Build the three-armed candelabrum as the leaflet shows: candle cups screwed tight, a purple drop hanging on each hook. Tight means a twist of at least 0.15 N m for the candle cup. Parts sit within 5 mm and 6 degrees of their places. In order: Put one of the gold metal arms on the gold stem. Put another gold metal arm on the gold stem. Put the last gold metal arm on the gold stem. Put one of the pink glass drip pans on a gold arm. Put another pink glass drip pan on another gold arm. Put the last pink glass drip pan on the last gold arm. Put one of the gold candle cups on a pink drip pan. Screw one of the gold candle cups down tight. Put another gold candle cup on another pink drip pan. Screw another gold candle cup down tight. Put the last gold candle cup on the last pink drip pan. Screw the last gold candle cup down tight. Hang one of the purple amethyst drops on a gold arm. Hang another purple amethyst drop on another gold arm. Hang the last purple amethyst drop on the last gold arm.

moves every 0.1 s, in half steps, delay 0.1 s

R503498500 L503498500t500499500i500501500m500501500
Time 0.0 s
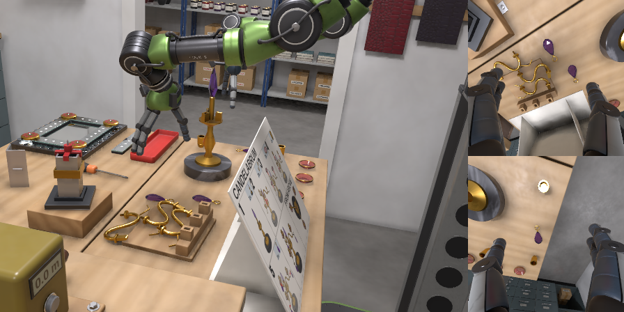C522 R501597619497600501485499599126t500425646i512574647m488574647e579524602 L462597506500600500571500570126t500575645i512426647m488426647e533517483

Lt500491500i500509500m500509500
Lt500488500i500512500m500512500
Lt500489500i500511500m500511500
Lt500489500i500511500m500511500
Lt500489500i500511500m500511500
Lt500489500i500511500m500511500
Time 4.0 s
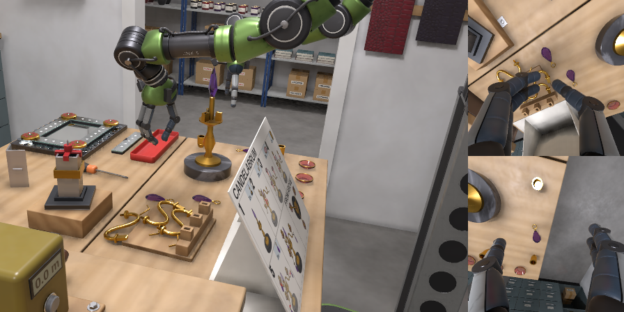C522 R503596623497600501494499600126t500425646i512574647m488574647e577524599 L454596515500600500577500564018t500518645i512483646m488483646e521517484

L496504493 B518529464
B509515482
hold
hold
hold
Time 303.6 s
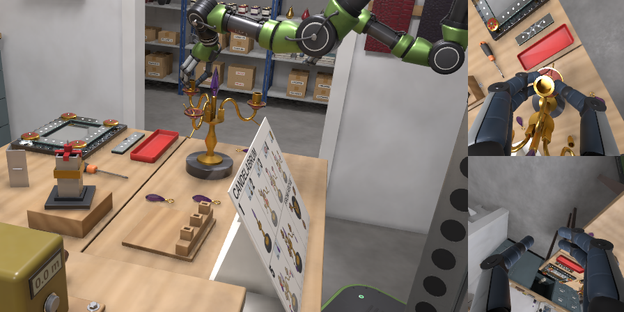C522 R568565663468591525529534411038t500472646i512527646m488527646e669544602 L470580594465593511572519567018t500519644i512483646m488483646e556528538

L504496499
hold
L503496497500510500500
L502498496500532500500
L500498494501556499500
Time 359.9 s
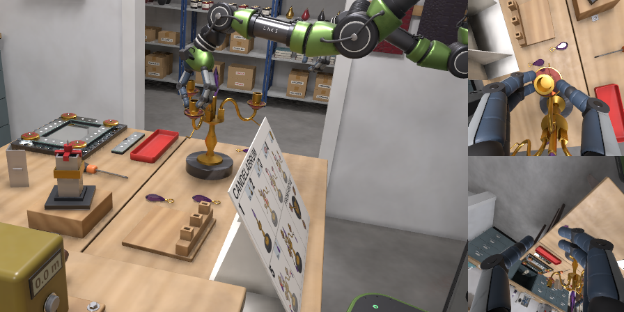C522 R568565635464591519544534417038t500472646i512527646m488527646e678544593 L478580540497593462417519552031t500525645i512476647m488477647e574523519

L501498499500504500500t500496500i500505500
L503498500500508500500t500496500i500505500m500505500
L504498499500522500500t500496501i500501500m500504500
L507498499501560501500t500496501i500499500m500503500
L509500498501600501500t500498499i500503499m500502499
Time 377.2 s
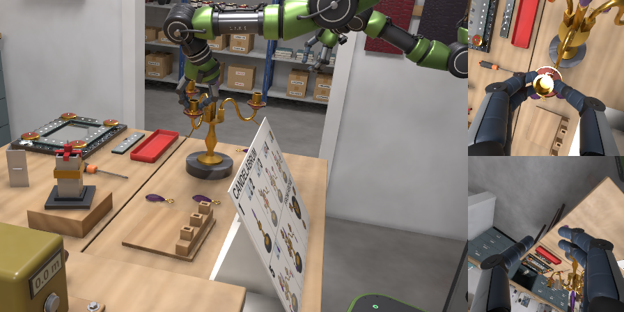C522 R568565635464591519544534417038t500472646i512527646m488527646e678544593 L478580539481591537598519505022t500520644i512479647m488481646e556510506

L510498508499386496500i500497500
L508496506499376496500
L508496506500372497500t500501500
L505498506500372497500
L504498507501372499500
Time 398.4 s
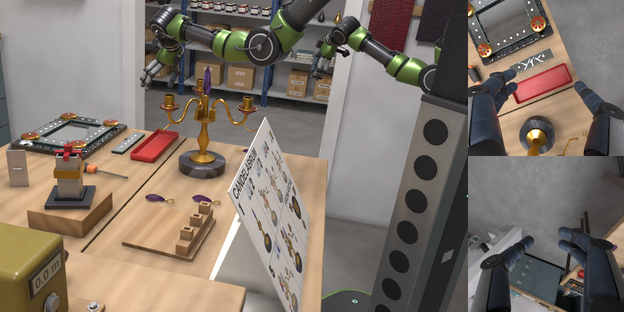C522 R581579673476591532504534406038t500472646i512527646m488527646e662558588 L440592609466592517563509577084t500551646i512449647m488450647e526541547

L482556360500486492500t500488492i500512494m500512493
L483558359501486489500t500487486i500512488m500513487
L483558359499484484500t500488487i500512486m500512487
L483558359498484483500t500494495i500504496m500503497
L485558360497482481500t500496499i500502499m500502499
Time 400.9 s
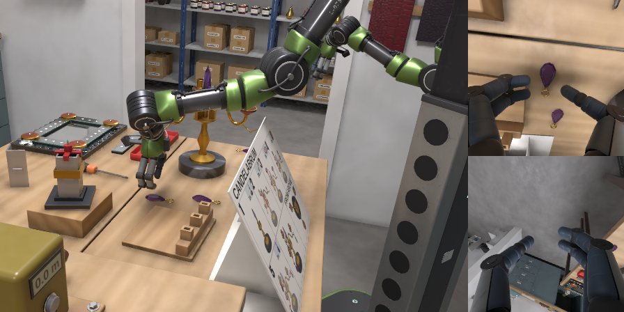C522 R581580673476591532504534406038t500472646i512527646m488527646e662558589 L455633514500600500519500598042t500530630i512471631m488471631e532547513

L501548504
L501548504500502500500
L503542503
L503530500
L503520500
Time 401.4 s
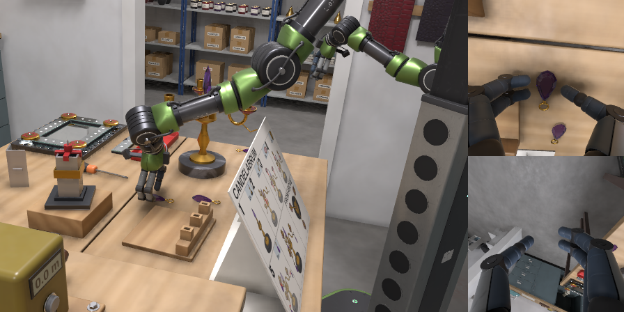C522 R581580673476591532504534406038t500472646i512527646m488527646e662558589 L455642515500600500520500598042t500530630i512471631m488471631e526544513

L501512499
L503508500
hold
Lt500501500
hold
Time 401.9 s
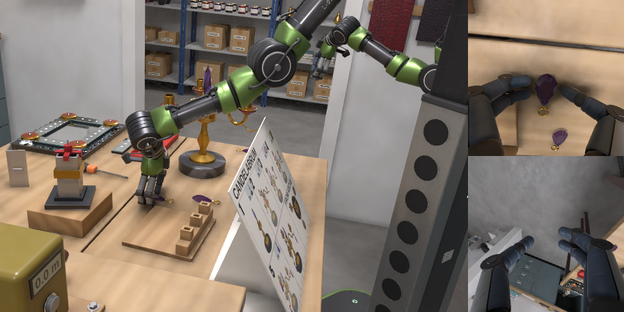C522 R581580673476591532504534406038t500472646i512527646m488527646e662558589 L455643515500600500520500598042t500529629i512471631m488471631e524543512

hold
L503494500t500495500i500505500m500505500
L503490500t500496500
Lt500495500i500505500m500505500
Lt500495500i500505500m500505500
L504496499i500505500m500505500
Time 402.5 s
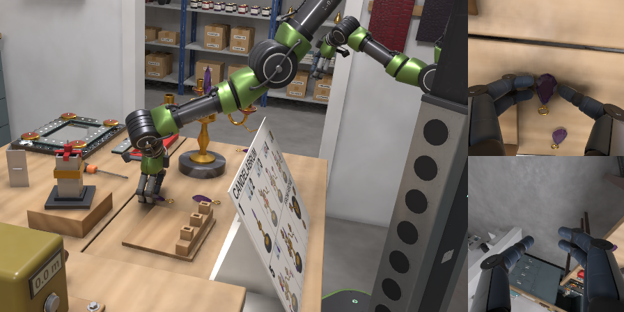C522 R581580673476591532504534406038t500472646i512527646m488527646e662558589 L455642515500600500520500598031t500524629i512476630m488476631e525544512

Lt500495500i500505500m500505500
Lt500495500i500505500m500505500
Lt500495500i500505500m500505500
Lt500495500i500505500m500505500
Lt500499500i500501500m500501500
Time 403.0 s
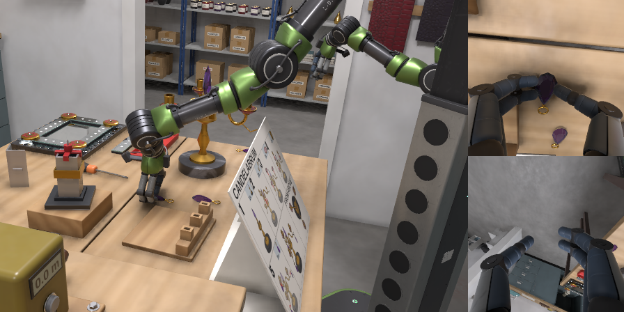C522 R581580673476591532504535406038t500472646i512527646m488527646e662558589 L455642515500600500520500598020t500519630i512481631m488482631e525544512

Lt500497498i500502498m500502498
Lt500495497i500504497m500504497
L503496500t500493496i500506497m500505497
hold
Lm500506497
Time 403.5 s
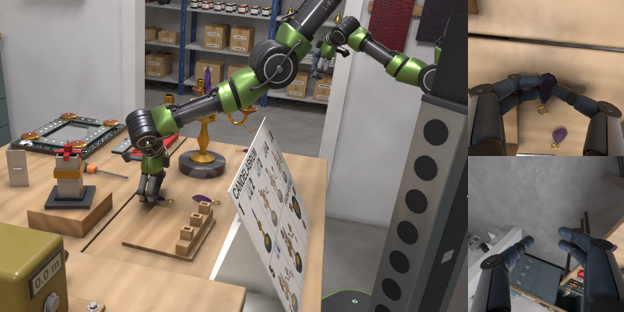C522 R581580673476591532504534406038t500472646i512527646m488527646e662558589 L455642515500600500520500598019t500517629i512481631m488482631e526544513

hold
hold
L500486500
L500476500500498500500
L500458500500496500500
L500444503503492497500
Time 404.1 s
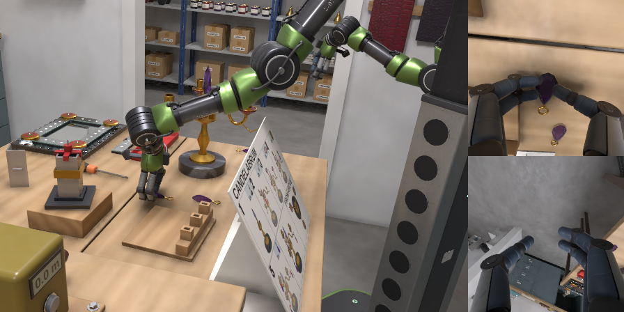C522 R581580673476591532504535406038t500472646i512527646m488527646e662558589 L455638515500600500519500598019t500517629i512481631m488482631e528545513

L495432507507478493500
L489426512515462489500
L485440516519448483500
L482456519522440480500
L479470522525436477500
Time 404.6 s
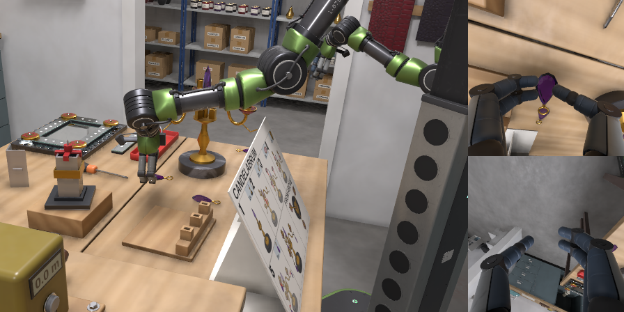C522 R581580673476591532504534406038t500472646i512527646m488527646e662558589 L452626518507599510492490599019t500517629i512481631m488482631e530546512

L478470523527436476500
L470448527528436475500
L460422530527438473500
L446400533529440469500
L442396534530444468500
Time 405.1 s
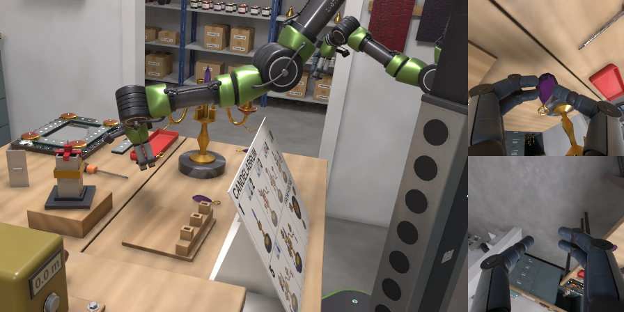C522 R581580673476591532504535406038t500472646i512527646m488527646e662558589 L444612525517591537442479579019t500517629i512481631m488482631e527544511

L460420539526456472500
L487454539519468480500
L504480531512482489500
hold
hold
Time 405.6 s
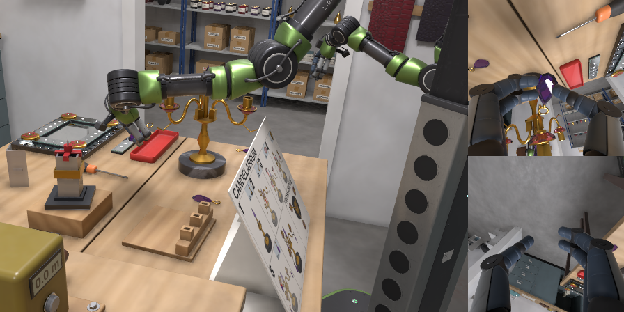C522 R581580673476591532504534406038t500472646i512527646m488527646e662558589 L440604532519584550426478564019t500517629i512481631m488482631e525543511

hold
hold
hold
hold
L508504503497502497500
L514508509495504494500
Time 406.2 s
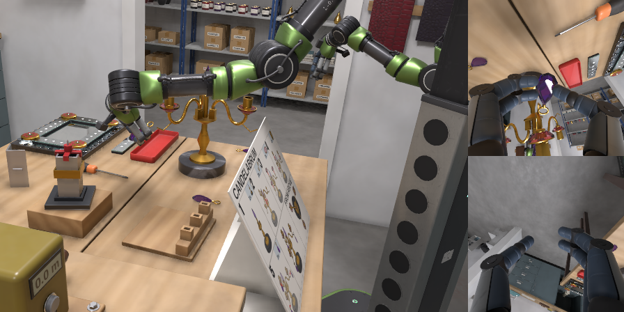C522 R581580673476591532504535406038t500472646i512527646m488527646e662558589 L441605532520584550427479565019t500517629i512481631m488482631e525544511

L519514515493506493500
L520514517495504494500
L522516515499502496500
L522514515504498499500
L521512514508496500500t500495498i500507497
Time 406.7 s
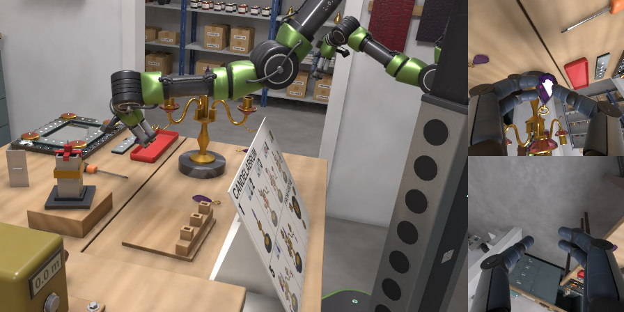C522 R581580673476591532504534406038t500472646i512527646m488527646e662558589 L444608535524584548427483566019t500517629i512481631m488482631e527544513

L518510511513494499500
L516512509516492499500
L515512508520492498500
L514512506521490497500
L511510503521490497500
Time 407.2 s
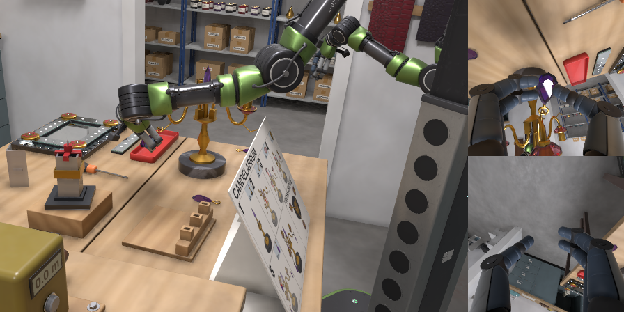C522 R581580673476591532504534406038t500472646i512527646m488527646e662558589 L447611538522577560423476559019t500518629i512482631m488482631e529546512

L508508503519490497500
L508506503517492498500
hold
hold
hold
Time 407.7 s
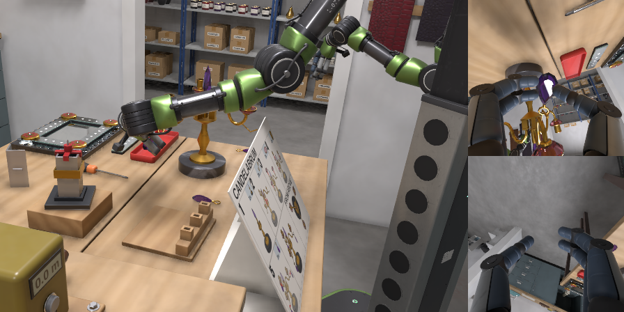C522 R581580673476591532504535406038t500472646i512527646m488527646e662558589 L448612538520571567420472553019t500518629i512482631m488482631e529546511

hold
Lt500497499i500503499m500503499
Lt500499500i500501500m500501500
Lt500502500i500498500m500498500
Lt500503500i500497500m500497500
Lt500504500i500496500m500496500
Lt500510500i500491500m500490500
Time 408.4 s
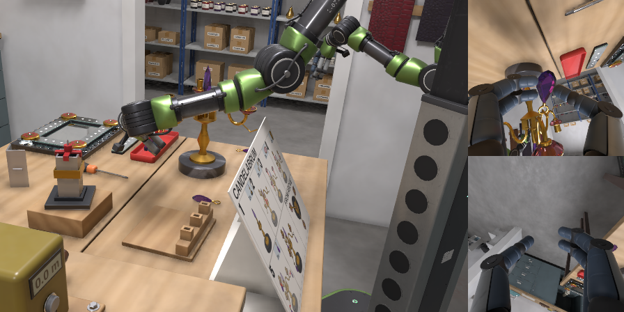C522 R581580673476591532504535406038t500472646i512527646m488527646e662558589 L448612538520571567420472553023t500520629i512480631m488481631e529546511

Lt500510500i500491500m500490500
Lt500508500
hold
hold
Lt500501500
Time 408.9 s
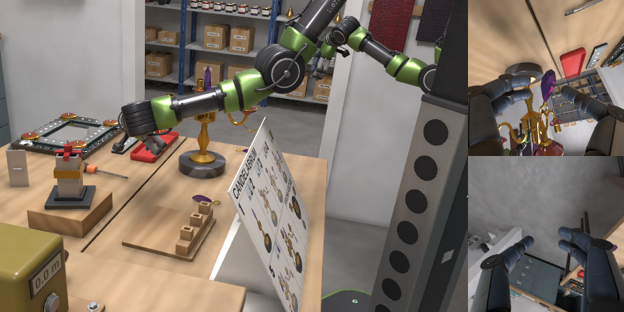C522 R581580673476591532504534406038t500472646i512527646m488527646e662558589 L448612538520571567420472553043t500530629i512470631m488470631e529546511

L501496499
hold
hold
L502494496
L500490492
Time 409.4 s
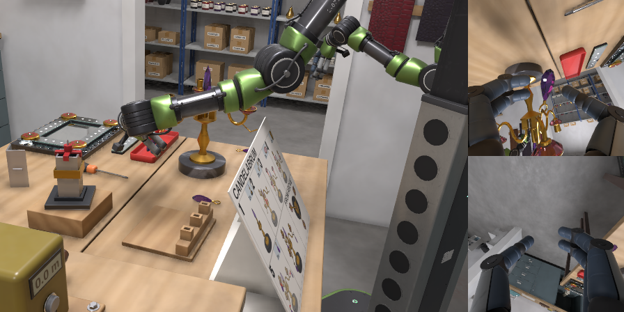C522 R581580673476591532504534406038t500472646i512527646m488527646e662558589 L448612538520571567420472553044t500531629i512470631m488470631e529546511

L498480483
L494470473
L493462466
L492460464
L496468471
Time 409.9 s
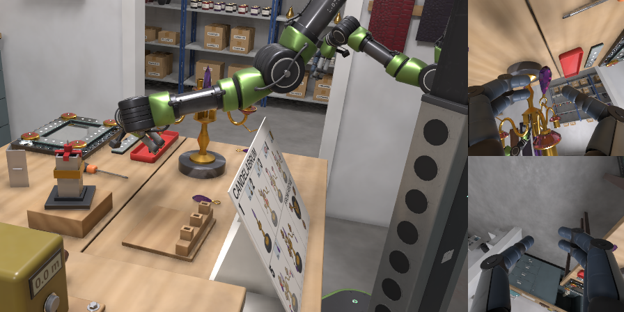C522 R581580673476591532504535406038t500472646i512527646m488527646e662558589 L446607533520571567420472553044t500531629i512470631m488470631e528545509

L498480483
hold
hold
hold
hold
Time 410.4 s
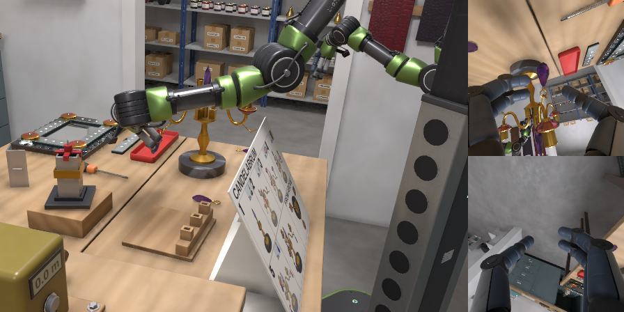C522 R581580673476591532504534406038t500472646i512527646m488527646e662558589 L446604531520571567420472553044t500531629i512470631m488470631e528545508

hold
hold
hold
hold
hold
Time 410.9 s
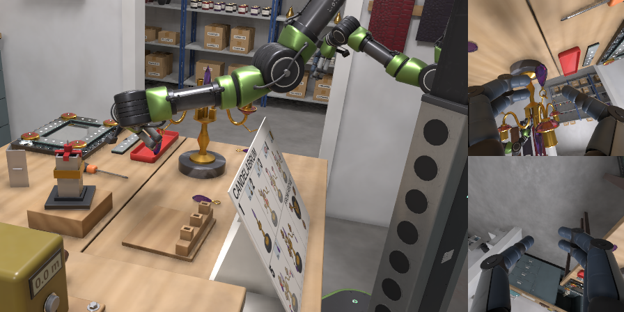C522 R581580673476591532504535406038t500472646i512527646m488527646e662558589 L446604531520571567420472553044t500531629i512470631m488470631e528545508

hold
hold
hold
hold
hold
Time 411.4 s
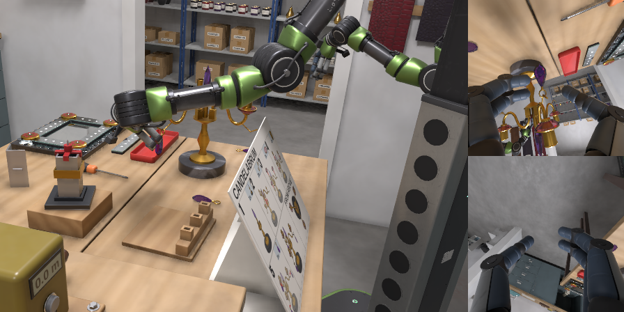C522 R581580673476591532504534406038t500472646i512527646m488527646e662558589 L446604531520571567420472553044t500531629i512470631m488470631e528545508

hold
hold
hold
hold
hold
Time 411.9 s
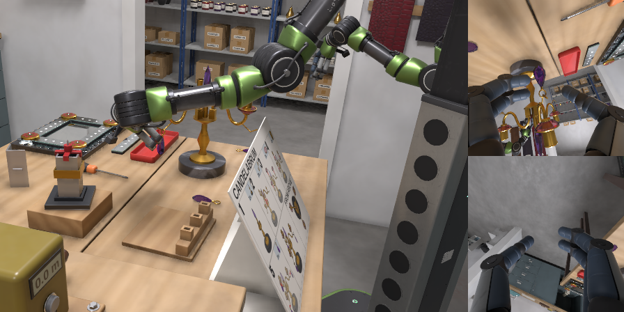C522 R581580673476591532504534406038t500472646i512527646m488527646e662558589 L446604531520571567420472553044t500531629i512470631m488470631e528545508

hold
hold
hold
hold
hold
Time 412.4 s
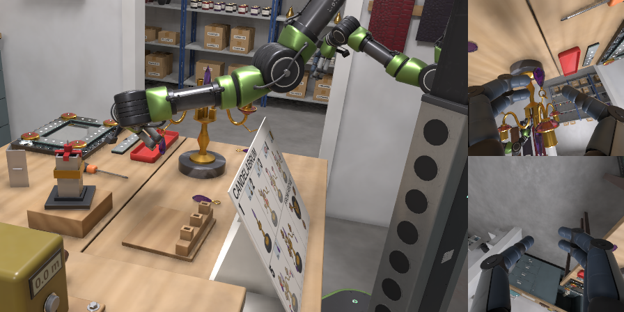C522 R581580673476591532504535406038t500472646i512527646m488527646e662558589 L446604531520571567420472553044t500531629i512470631m488470631e528545508

hold
hold
hold
hold
hold
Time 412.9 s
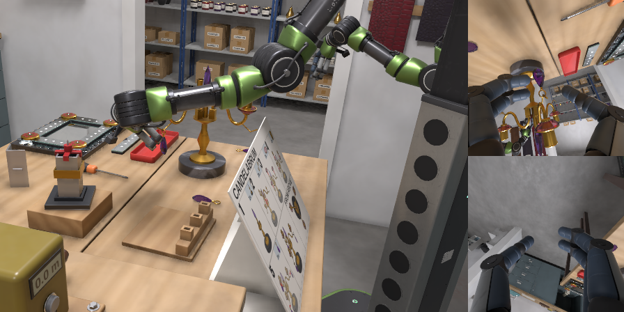C522 R581580673476591532504535406038t500472646i512527646m488527646e662558589 L446604531520571567420472553044t500531629i512470631m488470631e528545508

hold
hold
hold
hold
hold
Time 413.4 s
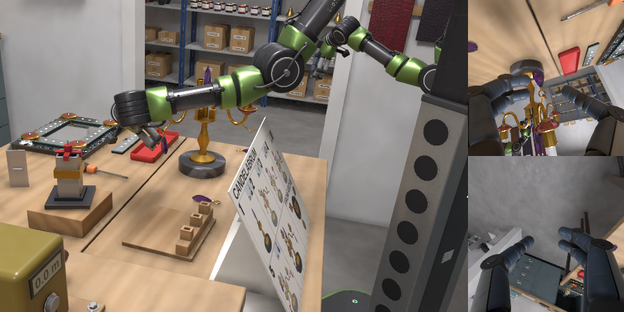C522 R581580673476591532504535406038t500472646i512527646m488527646e662558589 L446604531520571567420472553044t500531629i512470631m488470631e528545508

hold
hold
hold
hold
hold
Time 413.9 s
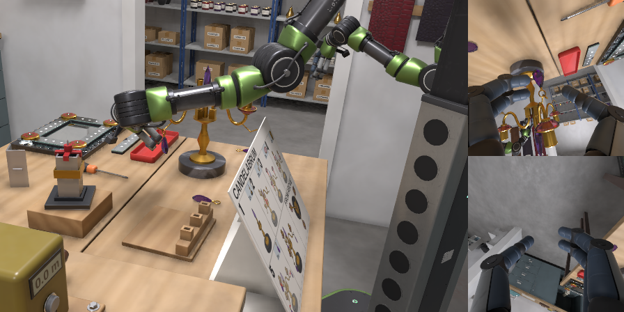C522 R581580673476591532504534406038t500472646i512527646m488527646e662558589 L446604531520571567420472553044t500531629i512470631m488470631e528545508

hold
hold
hold
hold
hold
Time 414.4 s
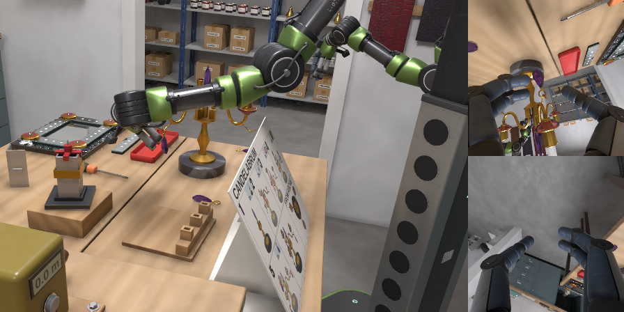C522 R581580673476591532504535406038t500472646i512527646m488527646e662558589 L446604531520571567420472553044t500531629i512470631m488470631e528545508

hold
hold
hold
hold
hold
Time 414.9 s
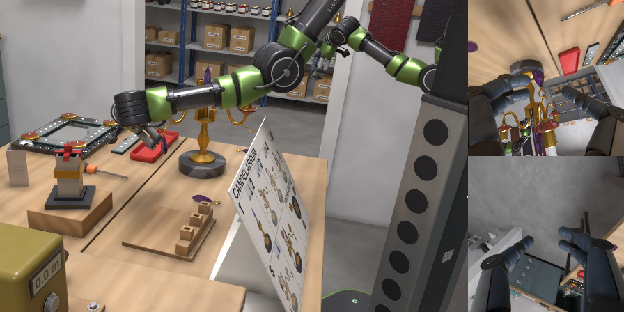C522 R581580673476591532504534406038t500472646i512527646m488527646e662558589 L446604531520571567420472553044t500531629i512470631m488470631e528545508

hold
hold
hold
hold
hold
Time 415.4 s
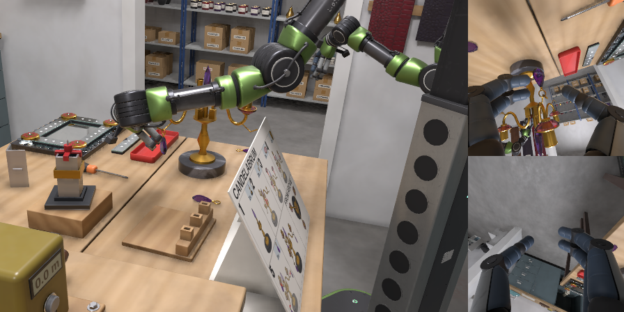C522 R581580673476591532504535406038t500472646i512527646m488527646e662558589 L446604531520571567420472553044t500531629i512470631m488470631e528545508

hold
hold
L496470514495508507500
L491438532491518516500
L484398554485528525500
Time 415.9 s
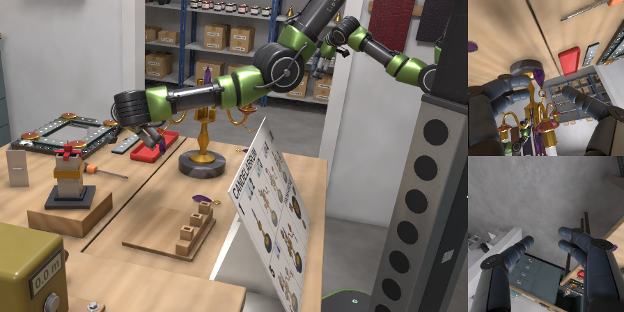C522 R581580673476591533504535406038t500472646i512527646m488527646e662558589 L445602532520572566422471555044t500531629i512470631m488470631e528545509

L484374569482534527500
L483360580484536527500
L483356585487538525500
L488360591498540518500
L494362595505540512500
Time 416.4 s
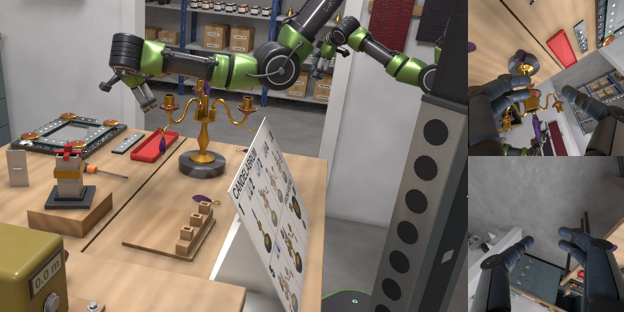C522 R581580673476591532504534406038t500472646i512527646m488527646e662558589 L441577547519583552444466576044t500531629i512470631m488470631e524543516

L496366595514542504500
L498366596520544495500
L498366596525546489500
L496368592529546485500
L497386578526542484500
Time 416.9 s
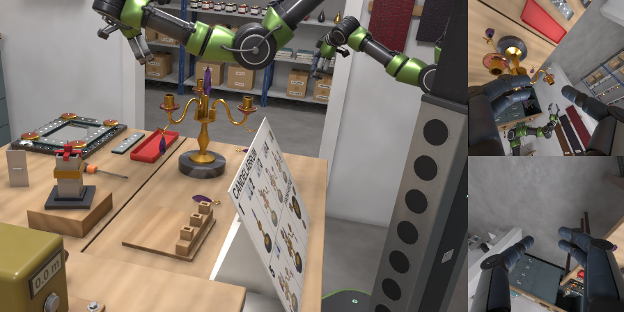C522 R581580673476591533504535406038t500472646i512527646m488527646e662558589 L440549567536577553470456585044t500531629i512470631m488470631e508530523

L498412558523534487500
L501446534515522492500
hold
hold
hold
